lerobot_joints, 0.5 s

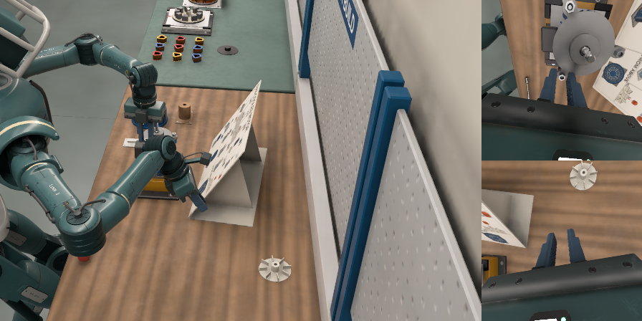R joints 90 88 -83 125 -110 79 56, 427 -403 184, 47 -15 -87, -29 -96 0, 20. L joints 95 4 -84 86 -86 97 134, 417 -62 188, 0 0 -100, 78 -63 0, 18. Torso joints 336. Base. Camera -164 -1517 1211, 44 69 -57, 86 -50 6
{"right_j1.pos": 89.7, "right_j2.pos": 88.1, "right_j3.pos": -82.6, "right_j4.pos": 125.5, "right_j5.pos": -110.3, "right_j6.pos": 78.6, "right_j7.pos": 55.8, "right_grip.pos": 18, "left_j1.pos": 94.5, "left_j2.pos": 3.9, "left_j3.pos": -83.6, "left_j4.pos": 86.1, "left_j5.pos": -85.9, "left_j6.pos": 97.2, "left_j7.pos": 133.9, "left_grip.pos": 16, "t1.pos": 335.9, "forward.pos": 0.0, "left.pos": 0.0, "turn_left.pos": 0.0}

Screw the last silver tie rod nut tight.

{"right_j1.pos": 89.7, "right_j2.pos": 88.1, "right_j3.pos": -82.6, "right_j4.pos": 125.5, "right_j5.pos": -110.3, "right_j6.pos": 78.6, "right_j7.pos": 55.8, "right_grip.pos": 18, "left_j1.pos": 94.5, "left_j2.pos": 3.9, "left_j3.pos": -83.5, "left_j4.pos": 86.1, "left_j5.pos": -85.9, "left_j6.pos": 97.2, "left_j7.pos": 133.9, "left_grip.pos": 0, "t1.pos": 335.9, "forward.pos": 0.0, "left.pos": 0.1, "turn_left.pos": 0.0}
